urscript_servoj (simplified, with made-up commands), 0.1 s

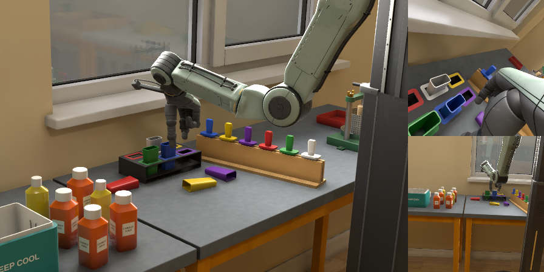R joints 60 18 87 -38 -98 77, 236 -521 124, -2 -1 -100, -81 -58 2, 41, tips 20 15 149, 20 96 150, 8 53 89, -13 48 79. Torso joints 767. Base. Camera 1183 1103 702, -51 -81 -29, -85 53 3
servoj([1.0476, 0.3057, 1.5103, -0.6709, -1.7067, 1.3392])
rq_move(165)
set_thumb([0.020, 0.015, 0.149])
set_index([0.020, 0.096, 0.150])
set_middle([0.008, 0.053, 0.089])
set_ring([-0.013, 0.048, 0.079])
set_torso([0.767])
set_base([0.000, 0.000, 0.0000])

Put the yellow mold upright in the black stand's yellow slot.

servoj([1.0560, 0.1607, 1.6818, -0.6213, -1.5803, 1.1278])
rq_move(166)
set_ring([-0.013, 0.049, 0.079])
set_base([0.000, 0.000, -0.0005])
